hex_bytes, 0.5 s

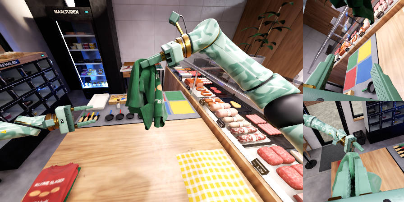R -25 92 366, -93 37 -2, -2 0 100, 7. L -291 330 368, 84 17 52, 4 93 -37, 62. Base. Head 9 34. Camera 1609, 0 57 82, 100 0 0

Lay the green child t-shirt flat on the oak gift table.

800800800800800800EEF7D67EF90D784A914EA699800800800800800
